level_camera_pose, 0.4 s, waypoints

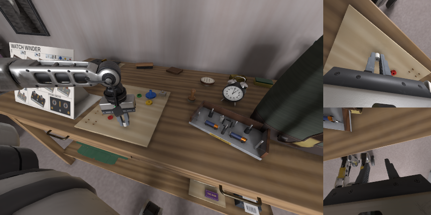R 390 227 41, 0 100 0, 95 0 -31, 44. L -151 353 314, 0 100 0, -99 0 -12, 13. Base. Head 27 41. Camera 1173, 0 66 76, 100 0 0
R598557260500600500595500469044 L462588329500600500401500488013 B500500500 E500500

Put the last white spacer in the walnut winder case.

L462585328500600500401500488009 E499500
